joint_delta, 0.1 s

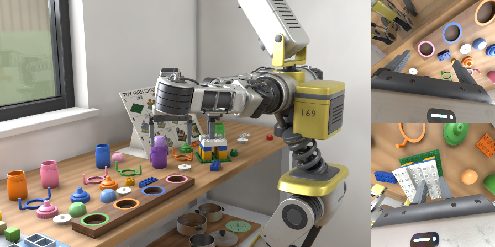R joints 85 34 -89 106 -95 89 25, 415 -105 90, 0 0 -100, 73 -69 0, 31. L joints 125 78 -116 133 -79 91 10, 309 291 170, 1 0 -100, 69 73 0, 107. Torso joints 375. Base. Camera -529 1320 545, 59 -78 -23, -80 -60 0

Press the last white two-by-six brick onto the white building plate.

R493499496497493494498469 L499498500498500499499500 B500500500
